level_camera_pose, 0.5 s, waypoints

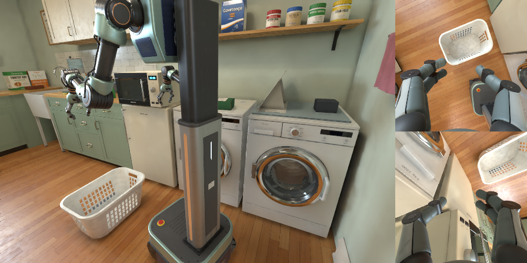R -251 261 1366, -21 94 27, -79 0 -61, 55, tips 0 -36 145, 12 35 147, -12 36 147. L -690 261 1029, -21 94 27, 80 0 61, 55, tips 0 37 145, 12 -35 146, -12 -35 146. Base. Camera 1195, -1 35 94, 100 3 0
R437565591479594527421500439055t500500500i500500500m500500500 L327565507479594527580500561055t500500500i500500500m500500500 B500500500

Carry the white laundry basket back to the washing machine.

R437565591479594527420500440055 L327565507479594527580500561056t500501500 B571502598
